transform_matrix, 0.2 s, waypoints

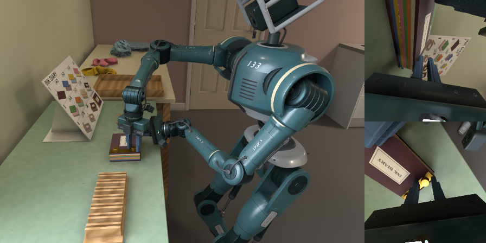R 493 -70 57, 2 -1 -100, -77 64 -2, 29. L 474 -188 56, 90 -39 -20, 19 -8 98, 11. Base. Camera 572 801 604, -26 -86 -45, -96 26 5
right matrix: -0.639 -0.769 0.018 0.493 -0.769 0.639 -0.006 -0.070 -0.007 -0.018 -1.000 0.057; gripper: 0.029
left matrix: 0.394 0.188 0.900 0.474 0.919 -0.076 -0.387 -0.188 -0.005 0.979 -0.203 0.056; gripper: 0.011
base: 0.000 0.000 0.000

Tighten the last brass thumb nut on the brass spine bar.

right matrix: -0.644 -0.765 0.015 0.493 -0.765 0.644 -0.007 -0.070 -0.004 -0.015 -1.000 0.056; gripper: 0.013
left matrix: 0.393 0.210 0.895 0.474 0.919 -0.083 -0.384 -0.188 -0.006 0.974 -0.226 0.052; gripper: 0.012
base: 0.001 0.000 0.000
